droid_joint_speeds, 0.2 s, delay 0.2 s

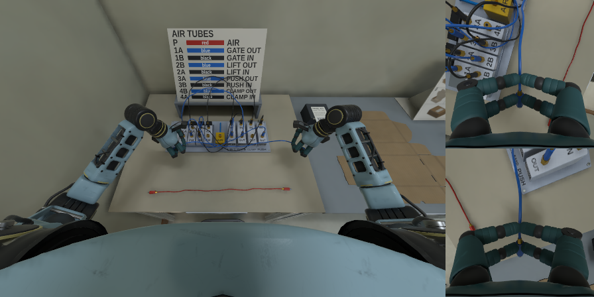R joints 9 40 -5 103 54 -96 36, 449 -311 124, 9 23 -97, 93 -36 0, 0, tips 19 -6 108, 19 6 108, -19 9 110, -19 -9 110. L joints 15 35 -23 111 53 -93 51, 440 170 136, 10 -32 -94, -96 -28 -1, 0, tips 19 7 109, 19 -7 109, -19 -10 110, -19 10 109. Torso joints 818. Base. Head 0 60. Camera 120 0 681, 49 0 -87, 0 -100 0

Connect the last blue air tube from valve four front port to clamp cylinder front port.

[-0.20, -0.27, 0.20, 0.27, -0.07, 0.30, 0.42, 1.00, 0.000, 0.000, 0.000, 0.000, -0.005, -0.005, 0.000, -0.005, -0.005, 0.000, 0.005, -0.005, -0.35, -0.15, 0.30, 0.10, 0.10, 0.54, 0.01, 1.00, 0.000, 0.000, 0.000, 0.000, 0.000, 0.000, 0.000, 0.000, 0.000, 0.000, 0.000, 0.000, 0.000, 0.000, 0.000, 0.00, 0.00, 0.00]
